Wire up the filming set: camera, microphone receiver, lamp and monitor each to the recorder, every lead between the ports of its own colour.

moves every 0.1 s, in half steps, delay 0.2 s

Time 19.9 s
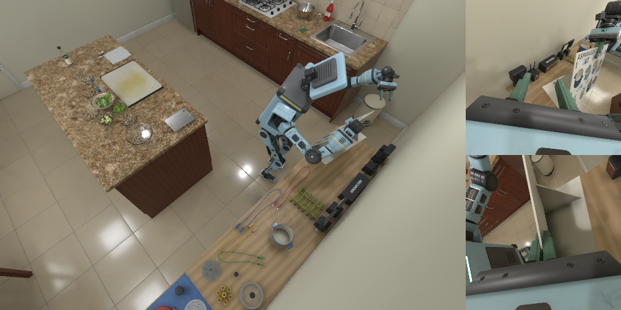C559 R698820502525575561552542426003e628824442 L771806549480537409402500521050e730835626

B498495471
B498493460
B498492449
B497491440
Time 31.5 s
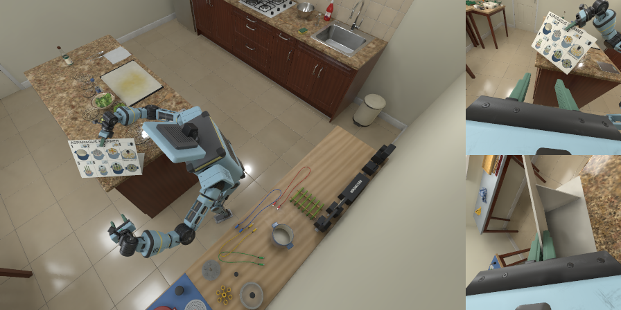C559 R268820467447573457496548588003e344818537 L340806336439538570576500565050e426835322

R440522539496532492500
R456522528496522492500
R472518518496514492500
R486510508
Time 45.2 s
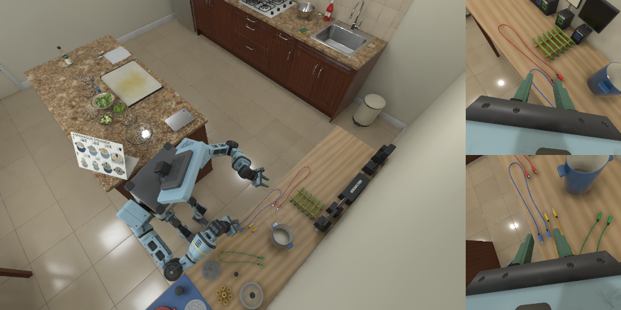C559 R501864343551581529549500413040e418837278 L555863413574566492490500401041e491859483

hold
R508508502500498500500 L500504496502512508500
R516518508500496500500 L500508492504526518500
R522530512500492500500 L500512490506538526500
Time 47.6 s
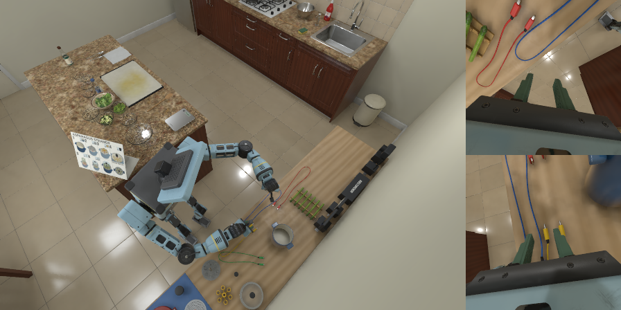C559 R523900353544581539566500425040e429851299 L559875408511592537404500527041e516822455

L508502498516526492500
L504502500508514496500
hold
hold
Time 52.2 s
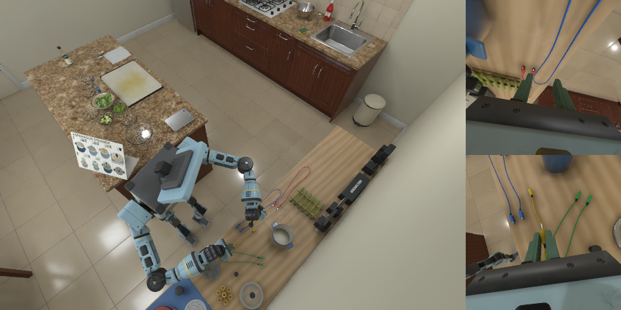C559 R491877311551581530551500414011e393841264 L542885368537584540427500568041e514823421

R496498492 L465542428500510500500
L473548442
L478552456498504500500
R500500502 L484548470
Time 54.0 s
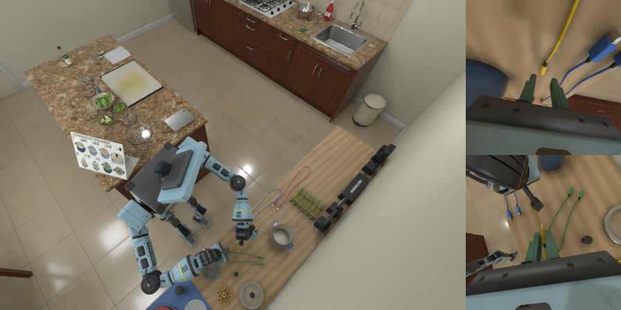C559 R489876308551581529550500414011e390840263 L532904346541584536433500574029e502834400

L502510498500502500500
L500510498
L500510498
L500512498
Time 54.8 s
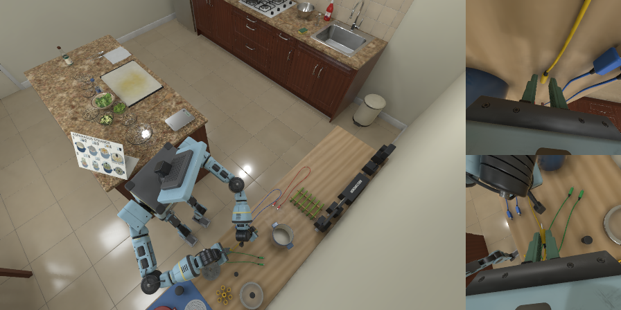C559 R489876308551581529550500414011e390840263 L532909345541584536434500575024e500837398

L500500500500500500497
hold
hold
hold
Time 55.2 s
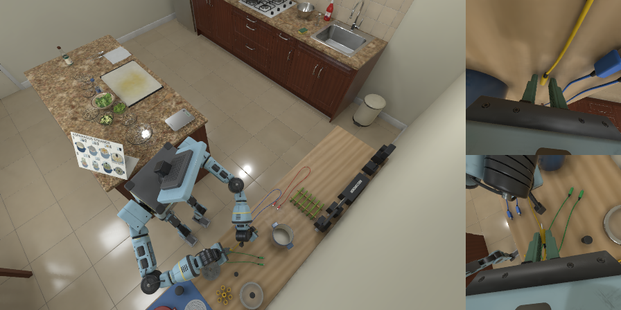C559 R489876308551581529550500414011e390840263 L532909346541584536434500575021e500837398

hold
hold
L500500500500500500479
hold
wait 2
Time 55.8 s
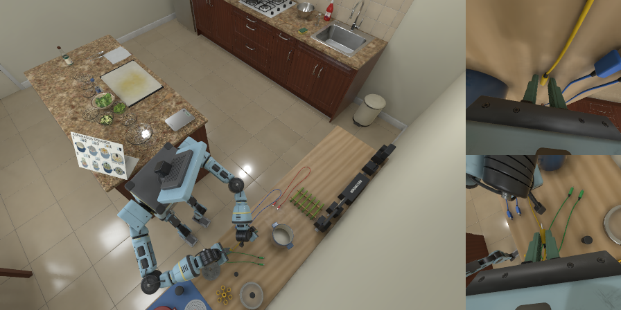C559 R489876308551581529550500414011e390840263 L533909345541584536434500575014e500837398

hold
hold
R500484498500512500500 L500480500
R502468498500524500500 L500458500500502500500
R502452496500534498500 L502432502500514500500
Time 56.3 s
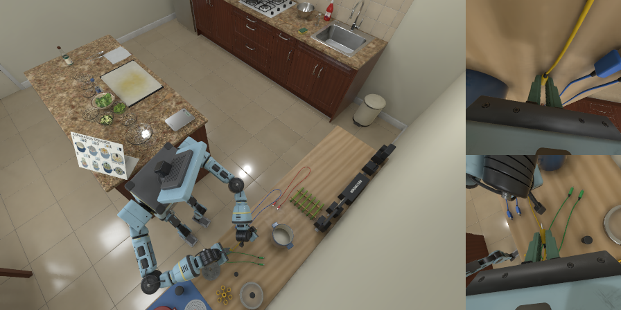C559 R489875308552581528548500412011e390840263 L532908345541584536434500575011e501837398

R502446494500540500500 L502420502502530500500
R500440490500544500500 L504416502502544500500
R500440490500546500500 L504424502500554500500
R498440486500546498500 L504424502500558498500
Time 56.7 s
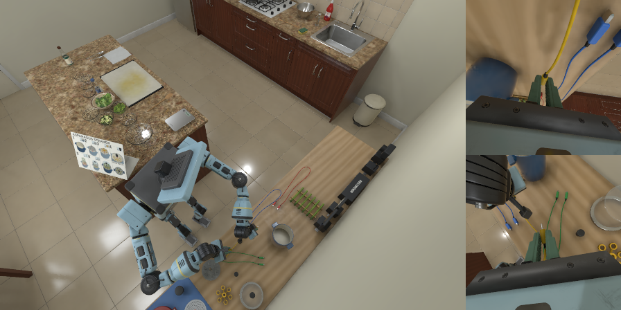C559 R489864306558581512521500402011e392836262 L533892346547584527450500587011e507826405

R496440482500546498500 L502414504502558498500
R494440478500546500500 L500404504502558498500
R492438476500544500500 L500396506500558498500
R492440476500546500500 L500390508500560498500
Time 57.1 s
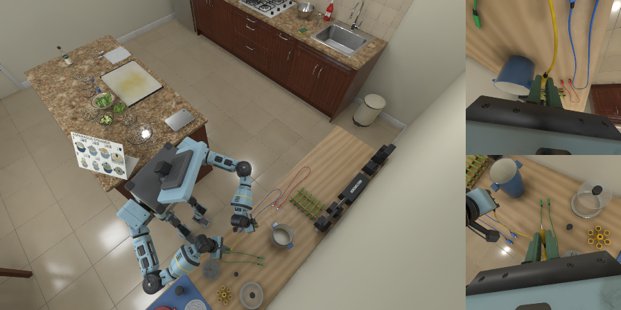C559 R489853303560580494491499400011e396832263 L533877346555583508486500599011e512817415

R492440478500546500500 L498388510500560500500
R492440476500546500500 L498388510500558500500
R490440476500544498500e526442508 L498388510500558498500
R490440476500544498500e518422506 L496388508500560498500
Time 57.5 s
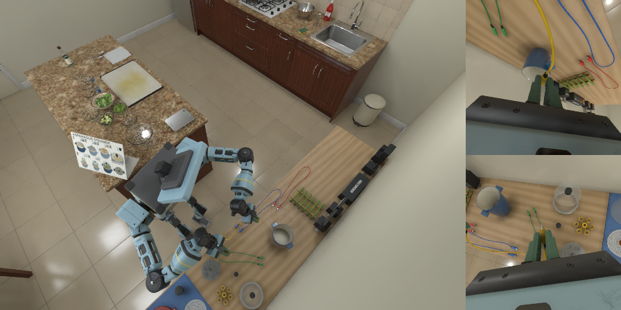C559 R487839298554580475459500409011e402825264 L533853348554583483530500595011e516804431

R488442478500544500500e514416508 L494392508500558498500
R490452484500536500500e510428510 L496412508500546498500
R494468488500524500500e504446508 L498442506500532500500
R498484492500512500500e500470504 L498470502502516500500
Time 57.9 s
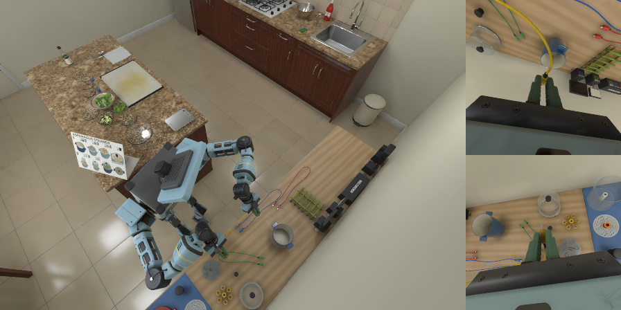C559 R485827293544580459432500427011e407810266 L532830350543582461566500575011e515795446

hold
L500500498500500500500
hold
hold
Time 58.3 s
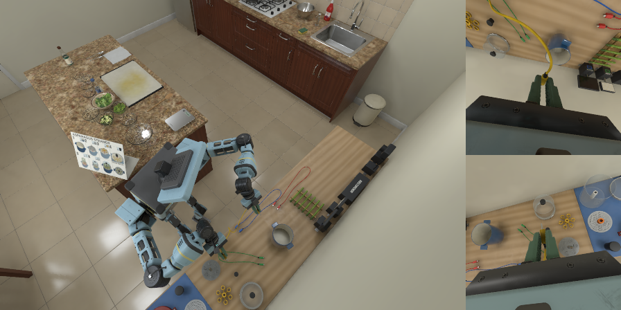C559 R485824291541580455426500433011e407803267 L532824350538582458574500567011e514793449

hold
L500502500
hold
hold
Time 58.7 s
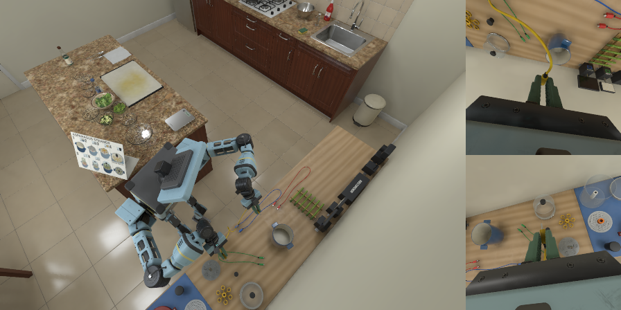C559 R485824292541580455426500432011e407803267 L532824350538582457574500567011e514793449

hold
hold
hold
hold
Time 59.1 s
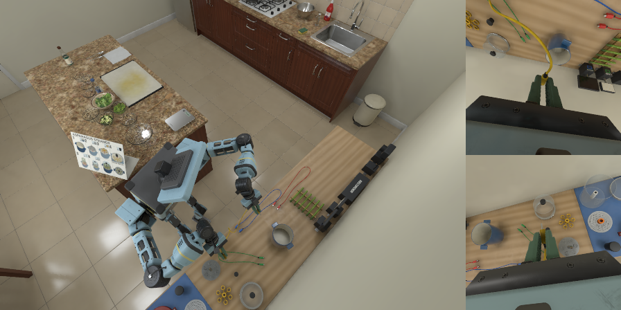C559 R485824292541580455426500432011e407803267 L532824350538582457574500567011e514793449

hold
hold
hold
hold
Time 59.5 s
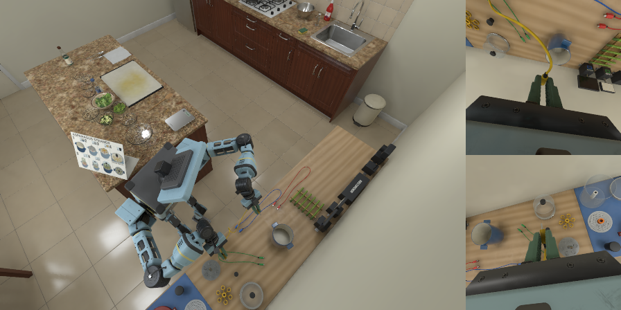C559 R485824292541580455426500432011e407803267 L532824350538582457574500567011e514793449

B500501500
B501502500
B501504500
B502506500
B502507500
B503508500
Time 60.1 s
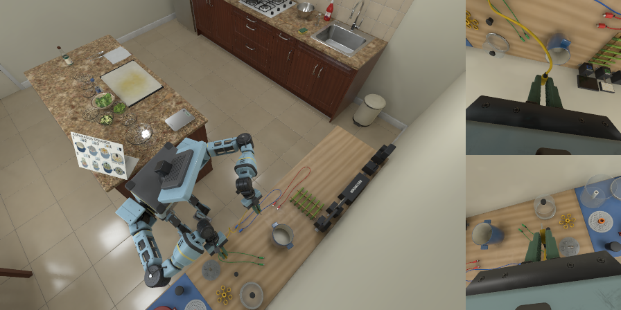C559 R486824292541580455426500432011e408803268 L533824351539582458574500567011e516793450

B503510500
B504512500
B504513500
B504515500
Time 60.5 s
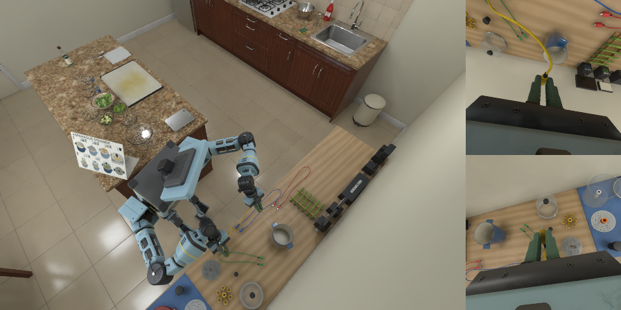C559 R489824295541580455426500432011e411803270 L536824353539582458574500567011e518793452

B505516500
B506517501
B506519501
B506520500
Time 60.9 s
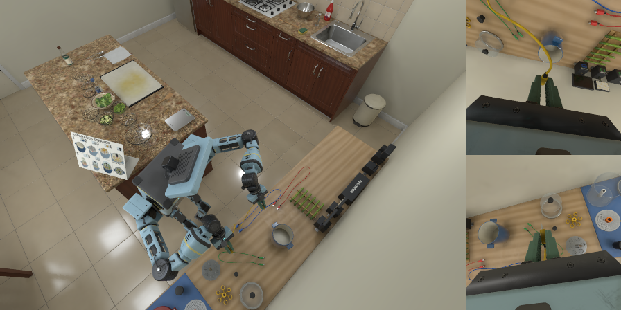C559 R494824299541580455426500432011e416803274 L541824358539582457574500567011e523793456

B507522500
B507523500
B507524500
B508525500
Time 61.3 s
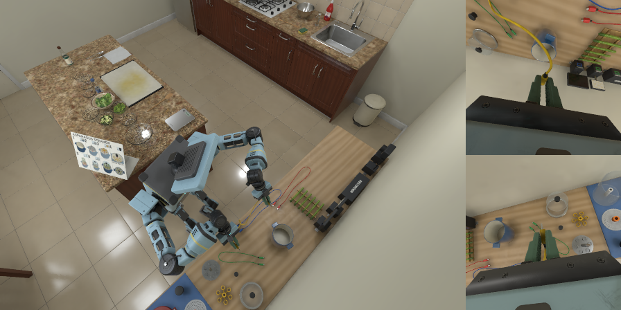C559 R501824305541580455426500432011e423803280 L548824364539582458574500567011e530793462

B509527500
B509528500
B509529501
B509530501
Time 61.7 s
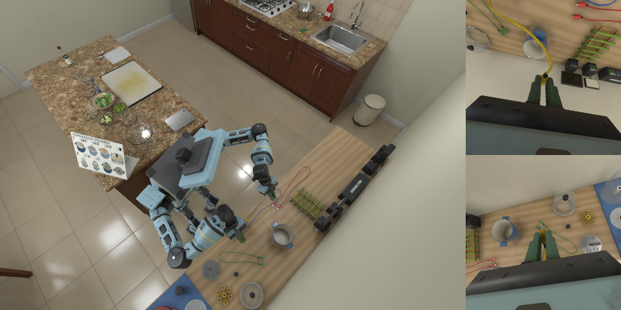C559 R510824312541580455426500432011e432803287 L557824371539582458574500567011e539793469

B509532500
B510533500
B511533500
B511534501
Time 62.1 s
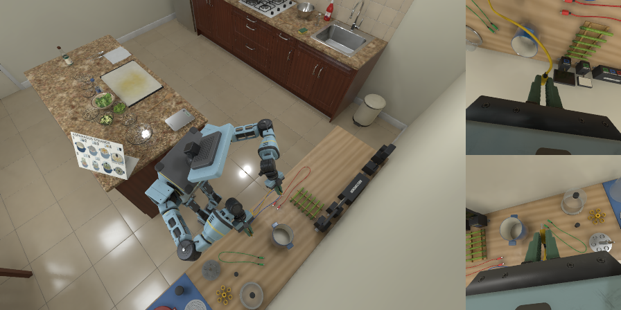C559 R521824321541580455427500432011e442803296 L568824380539582458574500568011e549793478

B511535501
B511536500
B511537500
B511537500
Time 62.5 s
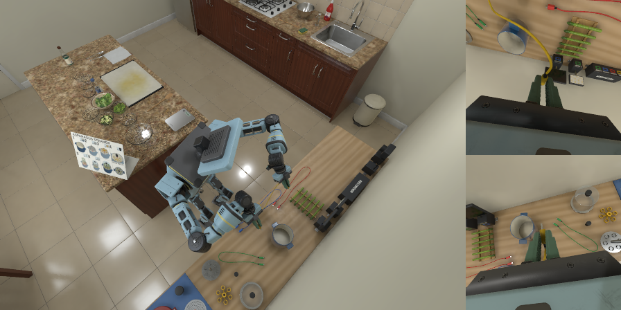C559 R533824331541580455427500432011e454803305 L580824390539582458574500568011e561793488

B512538501
B512539500
B512539500
B513540500
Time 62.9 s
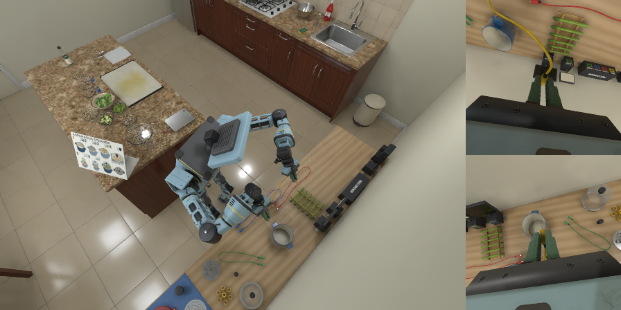C559 R548824343541580456427500432011e471803319 L595824402539582458574500568011e577793501

B513540501
B513541501
B513541501
B513541500
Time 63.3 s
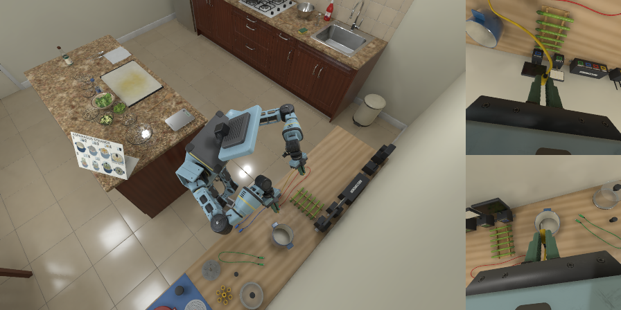C559 R561824354541580456427500432011e481803327 L607824412539582458573500568011e587793510

B512541500
B512542500
B513542501
B514542501
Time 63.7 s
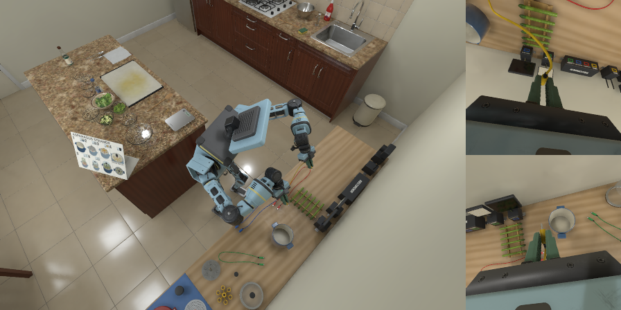C559 R575824366541580456427500432011e496803339 L622824424539582458573500568011e602793522

B513542500
B513542500
B513542500
B513541501
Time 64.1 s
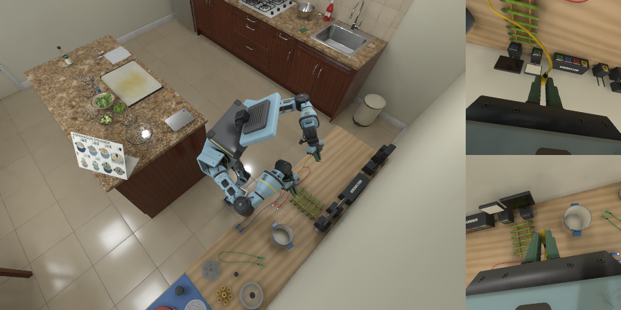C559 R590824378541580456427500432011e511803351 L637824437539582458573500568011e616793534

B513541501
B513541500
B513541500
B512540500
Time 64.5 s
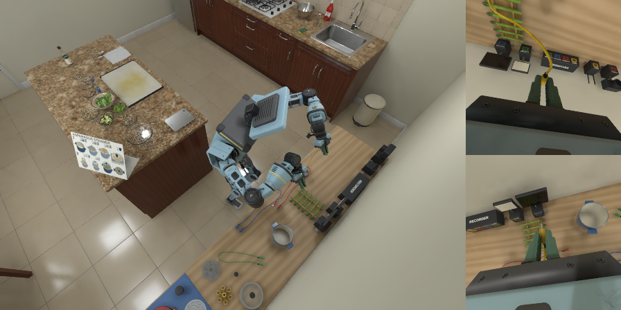C559 R606824391541580456427500432011e529803366 L653824450539582458573500568011e634793549

B512540501
B512539501
B512539500
B512538500
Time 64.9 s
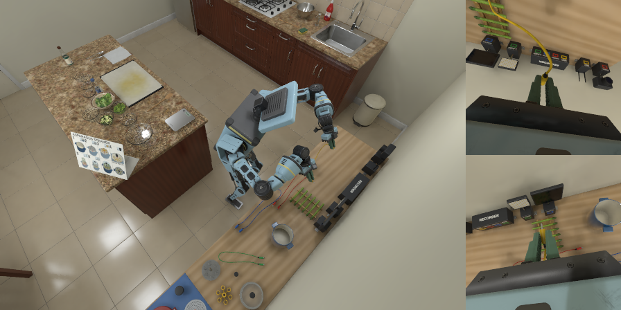C559 R618824402541580456427500431011e539803375 L665824461539582458573500568011e644793558

B512538500
B512537501
B511536501
B511535500
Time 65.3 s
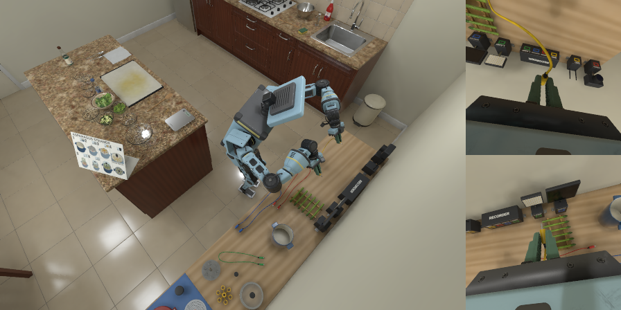C559 R632824413541580456427500431011e553803386 L678824472539582458573500568011e658793569

B511534500
B510533500
B510533501
B510531500
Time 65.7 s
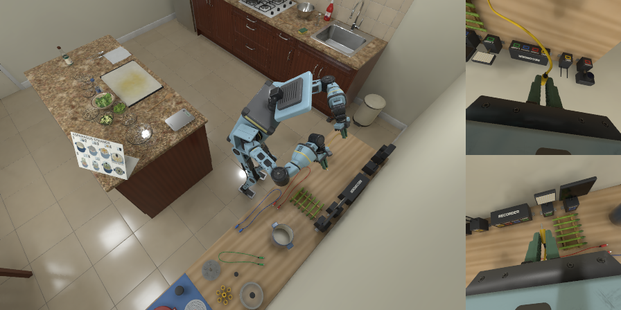C559 R645824424541580456427500431011e568803399 L692824483539582458573500568011e673793582

B509530500
B509529500
B509528501
B508527501
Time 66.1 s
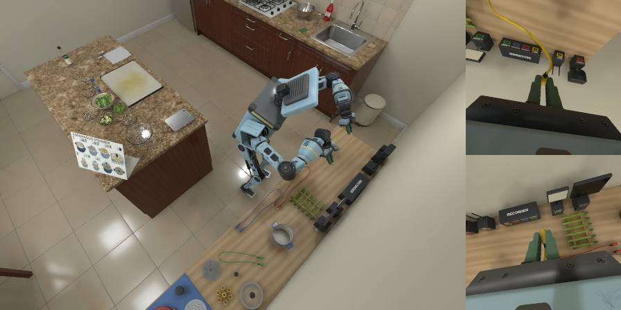C559 R655824432541580456427500431011e576803405 L701824491539582458573500568011e681793589

B508526500
B508525500
B507523500
B507522500
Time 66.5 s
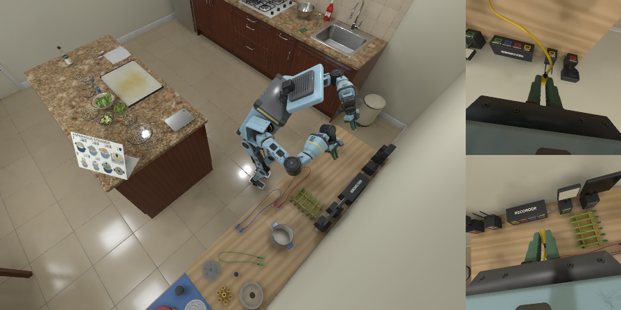C559 R664824440541580456427500431011e586803413 L710824499539582458573500568011e690793597

B506520500
B506519500
B505517500
B505516500
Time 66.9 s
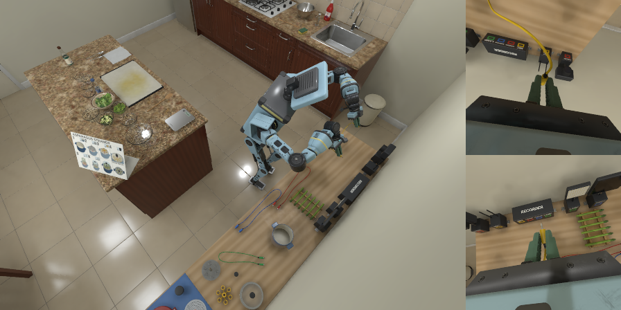C559 R671824446541580456427500431011e593803420 L718824505539582458573500569011e697793603

B505515501
B504514501
B504512500
B503510500
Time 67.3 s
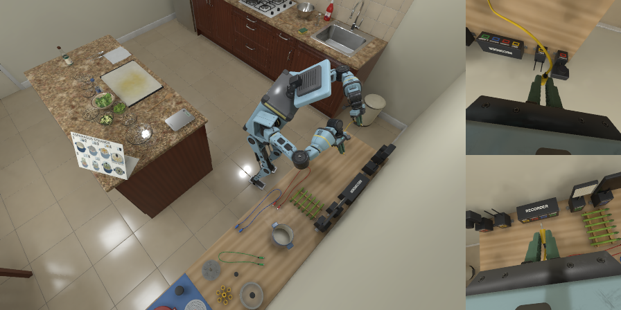C559 R677824451542580456428500431011e599803424 L723824510539582458573500569011e703793608

B503508500
B502507500
B502506500
B501504500
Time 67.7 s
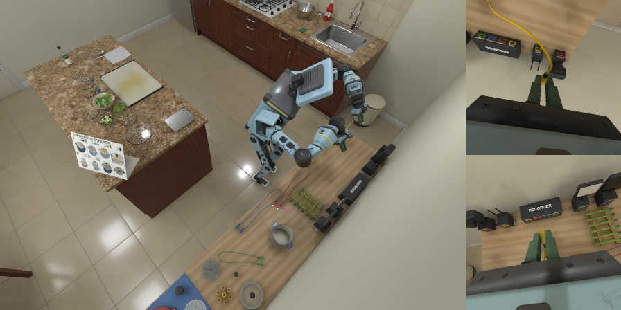C559 R680824453542580456428500431011e603803427 L726824513539582458573500569011e707793611

B501502500
hold
hold
hold
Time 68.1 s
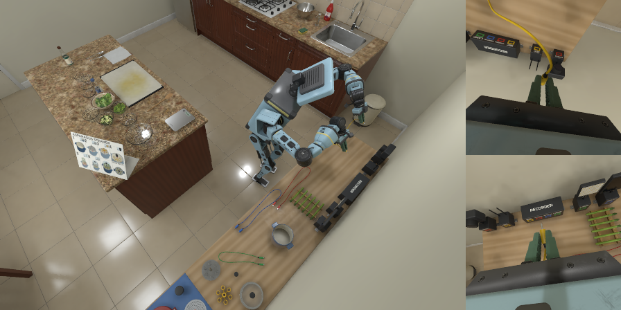C559 R681824454541580456428500431011e604803429 L728824514539582458573500569011e708793613

hold
R502516498e496498498 L508526494
R504532494e488492494 L514554486
R508548490 L522582478502500502500
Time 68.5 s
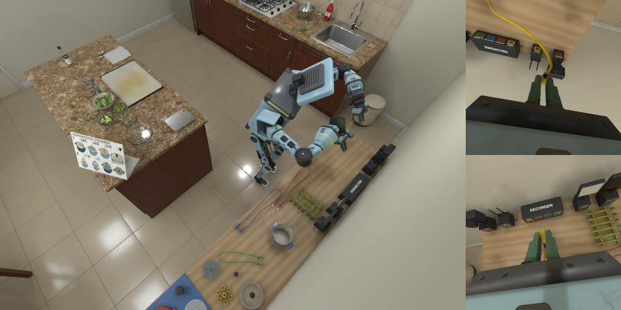C559 R681824454542580456428500431011e604803429 L728824514539582458573500569011e708793612

R508556490 L526594474
R508564490 L530606472
R508562488 L530602472500498500500
R508562488 L528602474
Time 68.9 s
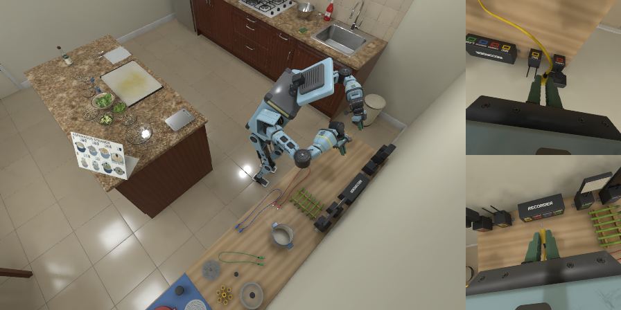C559 R683837452541580456428500431011e602807427 L733846508538583459573500569011e710803608

R508564488 L528602474502500500500
R508564490502498500500 L528600472502500502500
R508562490 L530594470
R508562488 L530586470e496538458
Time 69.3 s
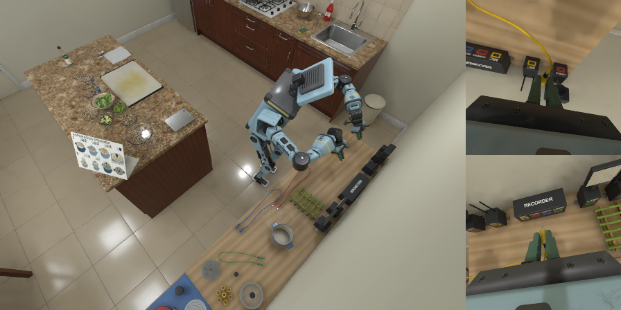C559 R685850450542580457428500431011e602814426 L740867502538584460572500569011e711814601

R508562488e498524500 L532574468
R508562488 L534560466
R508562490 L534550464
R508564490500500502500 L534544464
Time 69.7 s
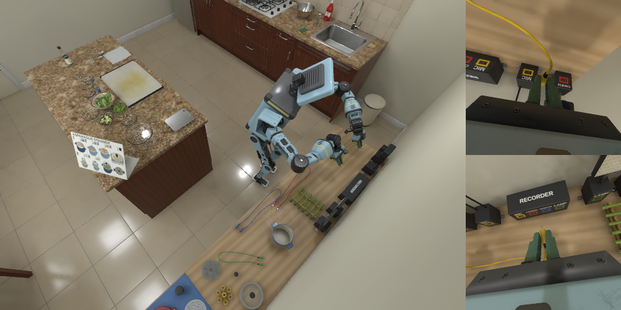C559 R686862448542580457428500431011e601819426 L746882497538584461572500569011e710820594

R508562488 L532538464500498500500
R508562490 L528532470
R508558490 L520524478500500500500
R506548492 L512512488
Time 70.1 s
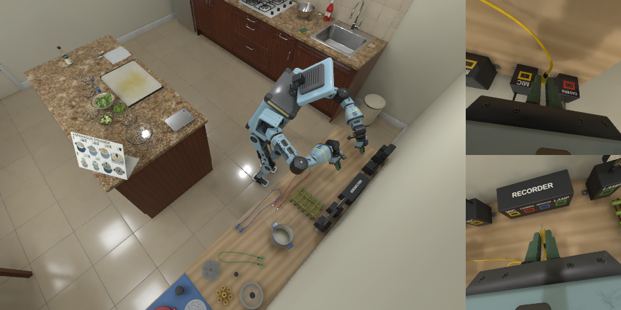C559 R688876445541581457428500431011e601825427 L753892489538584461572500570011e707826583

R504532494
R500516498 L500500498
R500504500 L500500500
hold
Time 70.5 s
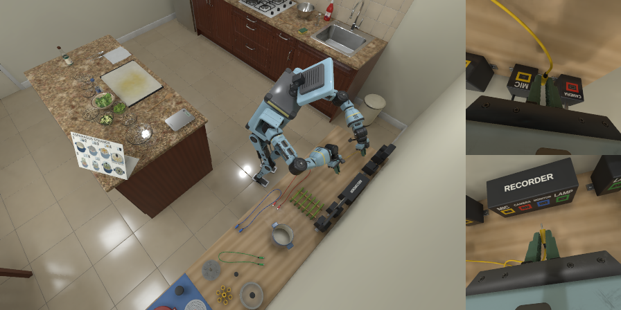C559 R689885444541581457428500431011e601830428 L755894487538584461572500570011e705829577

hold
R500500500 L492502488
L484504476
L478504464
L476506460
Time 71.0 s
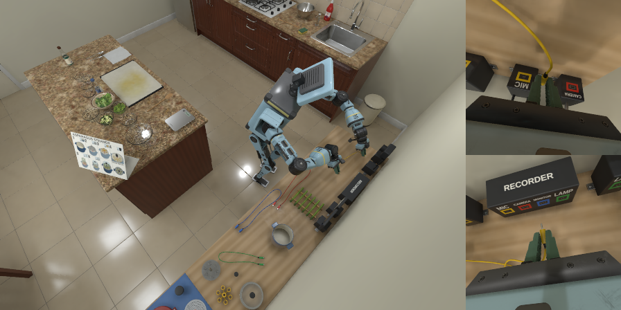C559 R689885444541581457428500431011e601831428 L754894485538584461572501570011e704829575

L480516462
L490526470
L500528482
L504522490
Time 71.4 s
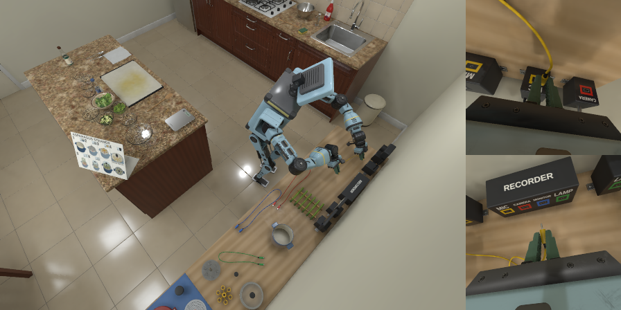C559 R689885444541581457428500431011e601831428 L750896478538584461572500570011e701830569

L504512496
hold
hold
hold
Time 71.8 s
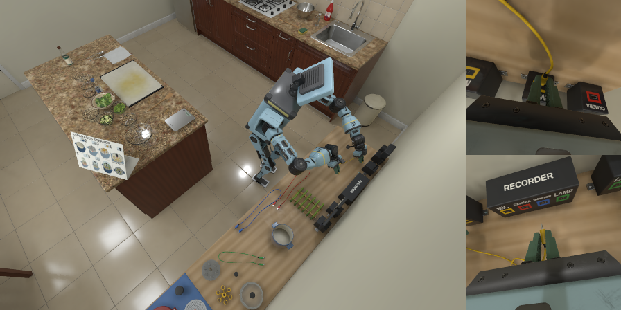C559 R689885444541581457428500431011e601831428 L750901475538584461572500570011e698833564

L502502498
L504502496
L504502492
L506500492
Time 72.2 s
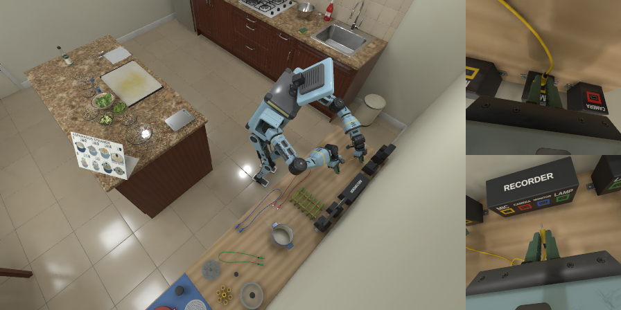C559 R689885444541581457428500431011e601831428 L751901475538584461572500570011e698834564

L508500492
L508500492
L508500492
L510498490
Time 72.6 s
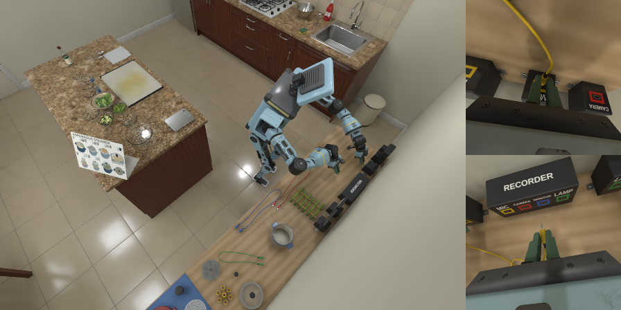C559 R689885444541581457428500431011e601831428 L752901473538584461572500570011e695834560

L512500490
L512500488
L514500488500500498500
L512500490
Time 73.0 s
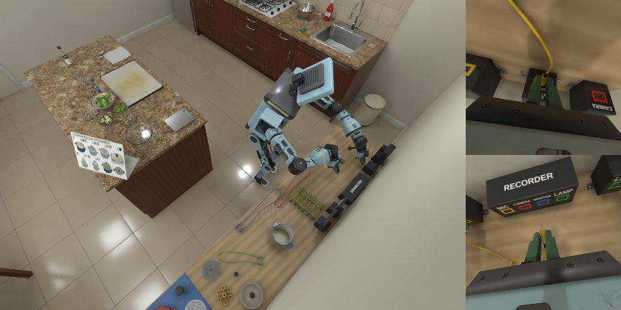C559 R689885444541580457428500431011e601831428 L753901472537584461572500569011e692835556

L512502490
L512502490
hold
hold
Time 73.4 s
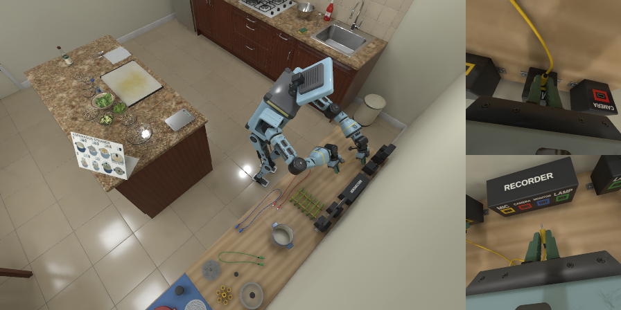C559 R689884445541580457428500431011e601831428 L754901471537585462572500570011e687835550

hold
hold
L504498496
L498498502498500498514
L496500504
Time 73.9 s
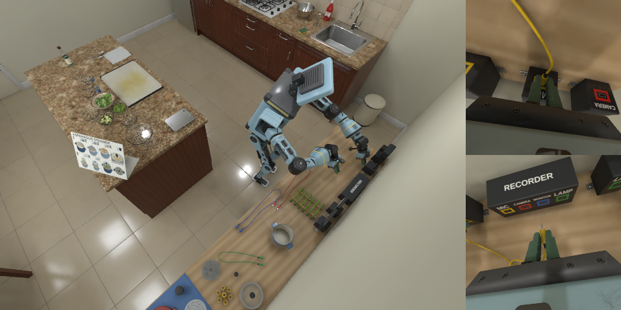C559 R689885444541580457428500431011e601831428 L754901471537585462572500570011e687835550

hold
hold
L500496500
L498484504
